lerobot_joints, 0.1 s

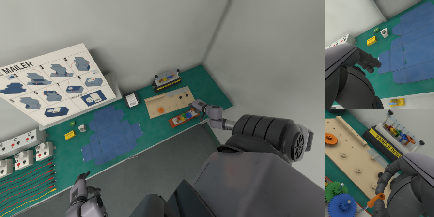R joints -53 37 111 -22 -25 69, 226 -428 926, 7 -1 -100, 97 -24 7, 1, tips 16 34 108, 22 55 109, 5 45 62, -12 42 56, -28 40 51. L joints -20 24 124 14 -65 14, 381 348 1005, 0 0 -100, -100 0 0, 96, tips 15 12 123, 26 -105 124, 5 -106 125, -16 -106 122, -40 -102 103. Torso joints 642. Base. Camera 198 -41 1729, 24 -27 -93, -74 -67 0
{"right_j1.pos": -53.2, "right_j2.pos": 37.3, "right_j3.pos": 110.8, "right_j4.pos": -21.9, "right_j5.pos": -25.0, "right_j6.pos": 68.9, "right_grip.pos": 1, "right_thumb_x.pos": 15.5, "right_thumb_y.pos": 33.7, "right_thumb_z.pos": 108.1, "right_index_x.pos": 21.6, "right_index_y.pos": 54.8, "right_index_z.pos": 109.5, "right_middle_x.pos": 5.0, "right_middle_y.pos": 44.7, "right_middle_z.pos": 62.3, "right_ring_x.pos": -11.7, "right_ring_y.pos": 42.2, "right_ring_z.pos": 55.6, "right_little_x.pos": -27.7, "right_little_y.pos": 40.1, "right_little_z.pos": 50.5, "left_j1.pos": -19.9, "left_j2.pos": 23.6, "left_j3.pos": 123.9, "left_j4.pos": 13.9, "left_j5.pos": -65.4, "left_j6.pos": 14.2, "left_grip.pos": 100, "left_thumb_x.pos": 15.0, "left_thumb_y.pos": 12.0, "left_thumb_z.pos": 123.1, "left_index_x.pos": 25.9, "left_index_y.pos": -105.4, "left_index_z.pos": 124.4, "left_middle_x.pos": 5.0, "left_middle_y.pos": -106.2, "left_middle_z.pos": 125.3, "left_ring_x.pos": -16.1, "left_ring_y.pos": -106.3, "left_ring_z.pos": 121.7, "left_little_x.pos": -39.7, "left_little_y.pos": -102.0, "left_little_z.pos": 103.2, "t1.pos": 641.5, "forward.pos": 0.0, "left.pos": 0.0, "turn_left.pos": 0.0}

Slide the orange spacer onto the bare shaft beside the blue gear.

{"right_j1.pos": -52.4, "right_j2.pos": 36.2, "right_j3.pos": 110.0, "right_j4.pos": -21.3, "right_j5.pos": -24.6, "right_j6.pos": 67.2, "right_grip.pos": 0, "right_thumb_x.pos": 16.3, "right_thumb_y.pos": 37.5, "right_thumb_z.pos": 106.4, "right_index_x.pos": 21.6, "right_index_y.pos": 50.5, "right_index_z.pos": 107.2, "right_middle_x.pos": 5.0, "right_middle_y.pos": 44.7, "right_middle_z.pos": 62.2, "right_ring_x.pos": -11.6, "right_ring_y.pos": 42.3, "right_ring_z.pos": 55.6, "right_little_x.pos": -27.4, "right_little_y.pos": 39.7, "right_little_z.pos": 51.3, "left_j1.pos": -19.8, "left_j2.pos": 23.6, "left_j3.pos": 123.9, "left_j4.pos": 14.0, "left_j5.pos": -65.4, "left_j6.pos": 14.2, "left_grip.pos": 100, "left_thumb_x.pos": 15.0, "left_thumb_y.pos": 12.0, "left_thumb_z.pos": 123.1, "left_index_x.pos": 25.9, "left_index_y.pos": -105.4, "left_index_z.pos": 124.4, "left_middle_x.pos": 5.0, "left_middle_y.pos": -106.2, "left_middle_z.pos": 125.3, "left_ring_x.pos": -16.1, "left_ring_y.pos": -106.3, "left_ring_z.pos": 121.7, "left_little_x.pos": -39.7, "left_little_y.pos": -102.0, "left_little_z.pos": 103.2, "t1.pos": 641.6, "forward.pos": 0.0, "left.pos": 0.0, "turn_left.pos": 0.0}
